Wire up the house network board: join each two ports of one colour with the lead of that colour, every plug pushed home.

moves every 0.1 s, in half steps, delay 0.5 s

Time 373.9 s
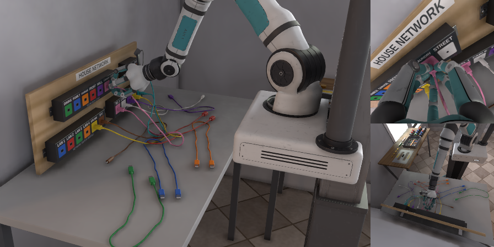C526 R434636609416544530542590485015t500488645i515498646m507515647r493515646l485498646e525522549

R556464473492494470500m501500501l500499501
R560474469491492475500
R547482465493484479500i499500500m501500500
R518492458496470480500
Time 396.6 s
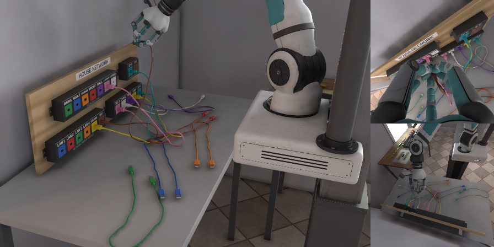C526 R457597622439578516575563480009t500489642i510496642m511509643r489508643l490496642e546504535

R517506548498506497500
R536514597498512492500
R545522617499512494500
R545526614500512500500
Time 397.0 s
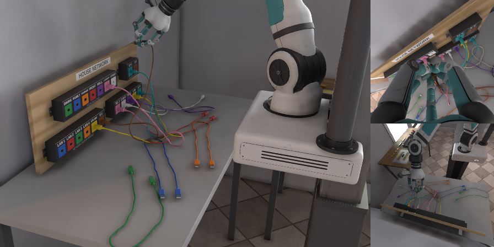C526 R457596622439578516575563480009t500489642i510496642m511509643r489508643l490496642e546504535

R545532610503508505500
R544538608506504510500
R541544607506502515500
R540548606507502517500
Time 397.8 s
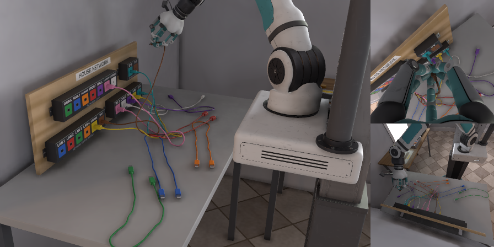C526 R471608663439576523570565472009t500489642i510496642m511509643r489508643l490496642e545522561

R449562421508502514500
R440552412505500509500
R440540442
R446528477501500502500
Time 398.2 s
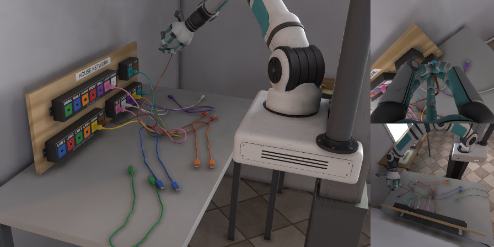C526 R477621680429565527561576476009t500489642i510496642m511509643r489508643l490496642e547537574

R458516498
R471508502
R488500502
hold
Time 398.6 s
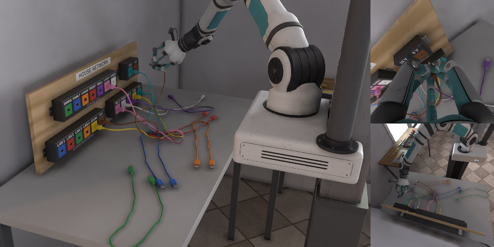C526 R465633665425559530555581479009t500489642i510496642m511509643r489508643l490496642e542535571

R501494497501500502500
hold
Rr520480479l523509481
hold
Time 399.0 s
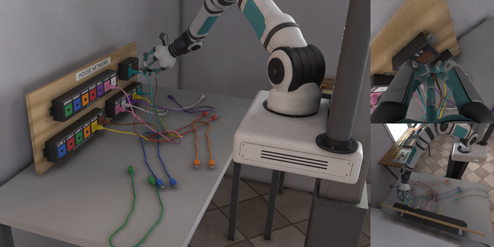C526 R458636666424558530554581479009t500489642i510496642m511509643r489508643l490496642e538539572

hold
hold
hold
hold
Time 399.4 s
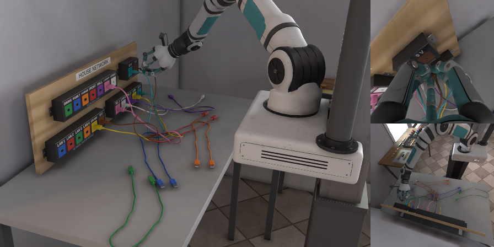C526 R458636666424558530554582479009t500489642i510496642m511509643r489508643l490496642e538539572

R500496496
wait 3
R494496501498496497500t500523482i467511468m476472466r526472465l532512468
R487494505496494493500t500525479i465511464m474470462r527470461l534513464
R487496505i465511463m474470461l535512463
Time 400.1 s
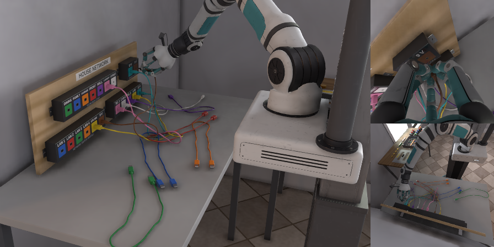C526 R458636666424558530554582479009t500490642i510496642m511509643r489508643l491496642e538539572

R491498500t500522481i466511465m473471462r527471461l534510465
R495498498r527470461
R496496500
R496496500
R496496500
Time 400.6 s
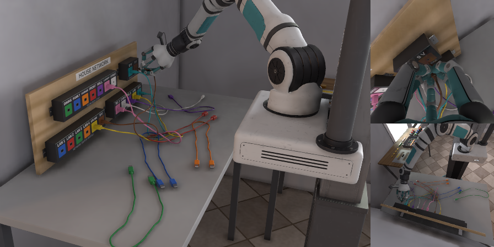C526 R456636667425561527557580479007t500492640i508498641m512507643r489508643l493498640e537540572

R496496500
R494496501
R493496499t500520483i469510468m474473465r527472464l530510469
R493498499t500516488i473509476m476477473r523475472l526508477
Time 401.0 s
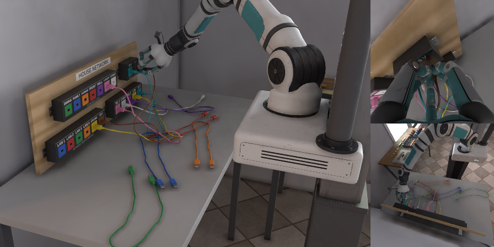C526 R454636667425561527557579479007t500492640i508498641m512507643r489507643l493498640e536541573

R493498499t500522481i467511465m472471461r527470460l533510466
hold
hold
hold
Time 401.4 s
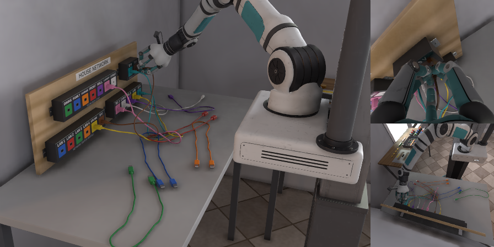C526 R453636667425561527557579479007t500492640i507498641m512507643r489507643l493498640e536542573

hold
R501498497
R508498493
R517498490
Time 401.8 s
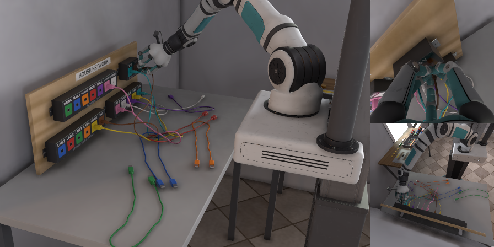C526 R453636667425561527557579479007t500492640i507498641m512507643r489508643l493498640e536542573

R524496489
R522496490
R514498492t500490506i509497506m499509504r500507503l490496506
R507498496t500493506i510497506m500509504l489497506
Rr500507503
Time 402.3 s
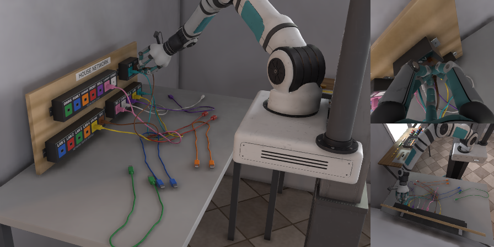C526 R454636667425561527557579479007t500492640i507498641m512507643r489507643l493498640e536541572

Rt500499502m499504501r501504501
Rt500503501
R503496496t500504500
Rt500505500r502501500l500499500
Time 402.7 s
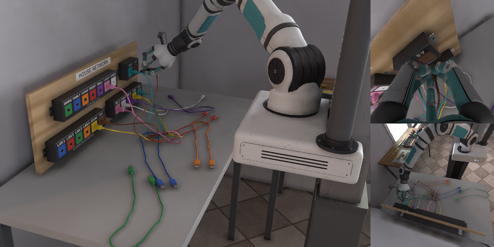C526 R458636666425561527557580479015t500487644i511496644m513511646r487511645l489496644e538539572

Rt500505500
Rt500505500r502501500
Rt500505500
Rt500507495i489503494m491491494r509492494l510503495
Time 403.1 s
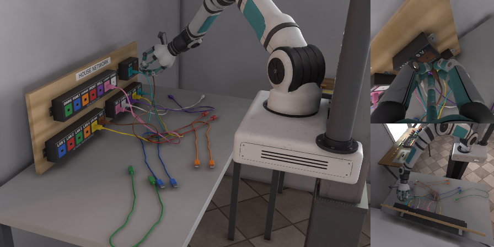C526 R458636666425561527557579479019t500488647i517495647m513516647r487514647l482495646e538539572

Rt500520485i471509479m480475479r520476479l528509480
Rt500529473i459513461m472464460r527466461l540513462
Rt500527473i462511459m471466457r528468459l538512460
Rt500523477i463510462m472469459r527470460l536511463
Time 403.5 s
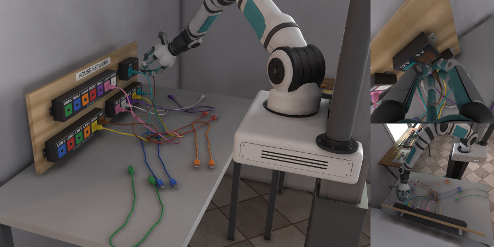C526 R458636666425561527557579479016t500493647i517495647m513516647r487515647l483494646e538539572

Ri464510463r527471461
Rl535511464
Rt500521479m475470461
Rr524471462
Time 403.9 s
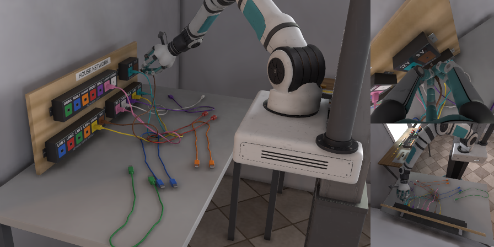C526 R458636666425561527557579479004t500503640i509499642m512508644r489507643l491497641e538539572

Rt500488507i507496505m503505503r498506504l493497505
Rt500492507i503497505m501502503r500504504l496498505
Rt500493507m500501503r501503504l497499505
Rt500497504i499500502r503500502l501502502
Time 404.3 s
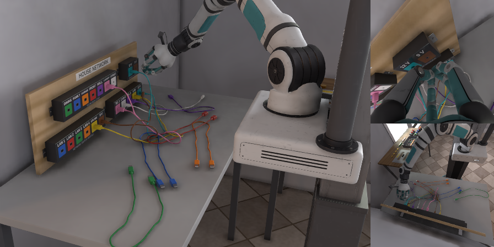C526 R458636666425561527557579479001t500503639i509499641m507509643r492507642l491497641e538539572

Ri495502500m498498501r503497500l504503500
R514492492t500490501i499501499m499500500r500500499l501502499
R545480482t500486501i502500499m502503500r498503499l498500499
R570470466499494498500t500484501i506499499m504506500r495507500l494499499
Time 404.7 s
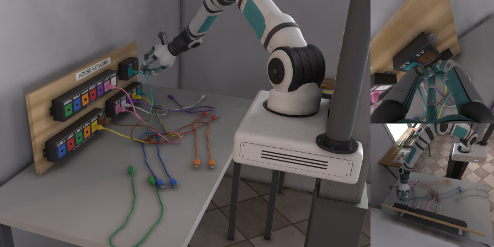C526 R458636666425561527557579479005t500497645i514495647m509511646r491511646l486494646e538539572

R578466443499476494500t500485501i508498499m506508500r494508500l492498499
R561472425499454489500l493498500
R530484419497438483500
R504494417498430480500t500499500
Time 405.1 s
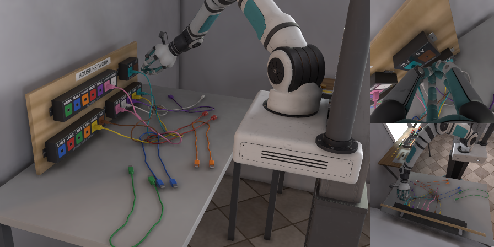C526 R462634664425561527557579479007t500492645i514495647m508510646r492510646l486495647e540536571

R492498415500426479500
R489498415504424479500
R488498417507424480500
R487496416508424482500
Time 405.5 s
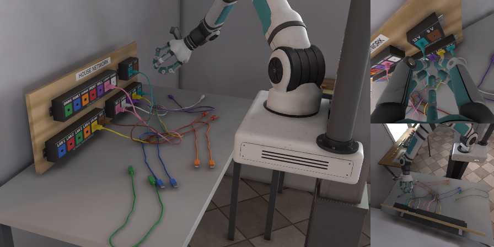C526 R474629649425566504566575497029t500477646i521493646m513518646r487518646l479493646e547528568

R487496416512426484500
R487502416513426486500
R488514413516426487500
R489538423515436490500
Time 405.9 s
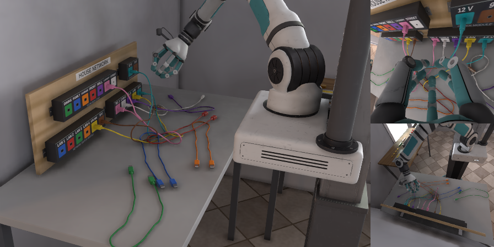C526 R473629631444577470567564537030t500477646i522493646m514518647r486518646l478493647e542530567

R492576449509458495500
R498600476503478498500
R502592492
R502568499
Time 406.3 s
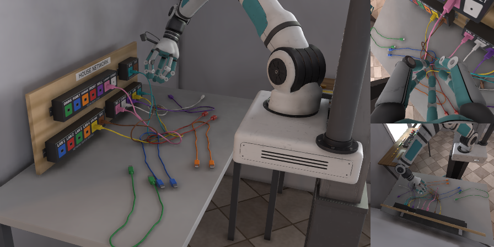C526 R471631613474586455542552575030t500477646i522493646m514518647r486518646l478493647e533529562

R502542499
R501524497
hold
R501502497
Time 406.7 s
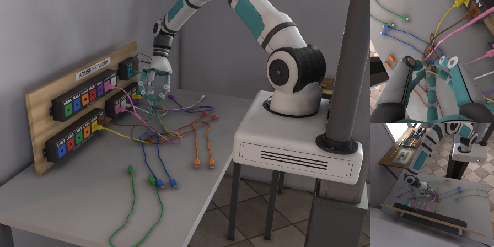C526 R470649606486588455527547584030t500477646i522493646m514518647r486518646l478493647e526536564

hold
hold
hold
R495498507503508498500t500497500i503499500m502503500r498503500l497499500
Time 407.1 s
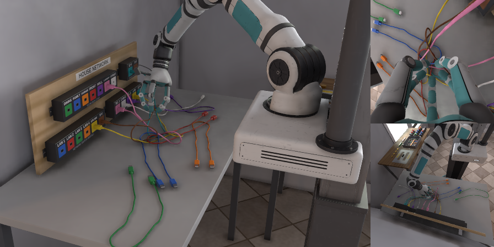C526 R470656606486588455527547584030t500477646i522493646m514518647r486518646l478493647e525540566

R488500516507514496500t500493500i506498500m504506500r496506500l494498500
R486502519510518497500t500490500i509497500m506508500r494508500l491497500
R486504519510518497500t500491500i509497500m505507500r495507500l491497500
R485502518510518497500t500495500l494498500
R486502517510518497500
R491500509
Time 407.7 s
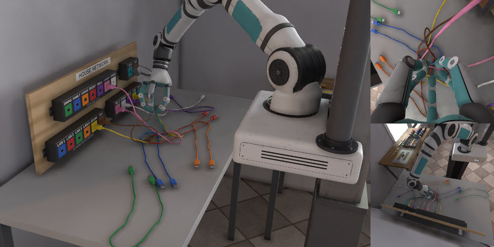C526 R469656607485589457531546583032t500476646i523492646m514519646r486519646l477493646e525540566

hold
hold
hold
R506502483488490507500t500503500i497501500m498498500r502498500l503501500
